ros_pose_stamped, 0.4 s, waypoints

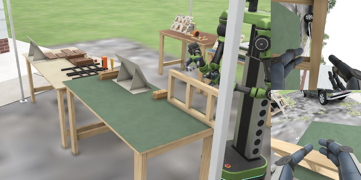R 539 49 1136, 70 51 -50, 58 -81 0, 12, tips 0 -15 146, 12 14 147, -12 14 147. L 453 127 1054, 97 25 -3, 3 0 100, 60, tips 0 39 145, 12 -38 147, -12 -38 146. Base. Camera 1516 1904 1815, -27 -88 -38, -96 29 0
right_pose: {position: {x: 0.5393, y: 0.0491, z: 1.1359}, orientation: {x: -0.823, y: -0.265, z: -0.477, w: 0.154}}
right_gripper: {position: 0.0123}
right_thumb: {thumb_x: 0.0000, thumb_y: -0.0152, thumb_z: 0.1456}
right_index: {index_x: 0.0115, index_y: 0.0143, index_z: 0.1467}
right_middle: {middle_x: -0.0115, middle_y: 0.0142, middle_z: 0.1467}
left_pose: {position: {x: 0.4527, y: 0.1269, z: 1.0539}, orientation: {x: 0.441, y: 0.566, z: 0.552, w: 0.426}}
left_gripper: {position: 0.0603}
left_thumb: {thumb_x: 0.0000, thumb_y: 0.0394, thumb_z: 0.1455}
left_index: {index_x: 0.0115, index_y: -0.0380, index_z: 0.1467}
left_middle: {middle_x: -0.0115, middle_y: -0.0380, middle_z: 0.1463}
base: {forward: 0.0000, left: 0.0000, turn_left: 0.000}

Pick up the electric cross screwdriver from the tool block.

right_pose: {position: {x: 0.5391, y: 0.0492, z: 1.1344}, orientation: {x: -0.823, y: -0.265, z: -0.478, w: 0.154}}
right_gripper: {position: 0.0138}
right_thumb: {thumb_x: 0.0000, thumb_y: -0.0153, thumb_z: 0.1456}
right_index: {index_x: 0.0115, index_y: 0.0157, index_z: 0.1477}
right_middle: {middle_x: -0.0115, middle_y: 0.0147, middle_z: 0.1471}
left_pose: {position: {x: 0.4240, y: 0.1357, z: 1.0739}, orientation: {x: 0.350, y: 0.594, z: 0.465, w: 0.556}}
left_gripper: {position: 0.0658}
left_thumb: {thumb_x: 0.0000, thumb_y: 0.0424, thumb_z: 0.1455}
left_index: {index_x: 0.0115, index_y: -0.0410, index_z: 0.1467}
left_middle: {middle_x: -0.0115, middle_y: -0.0410, middle_z: 0.1463}
base: {forward: 0.0000, left: 0.0002, turn_left: 0.000}
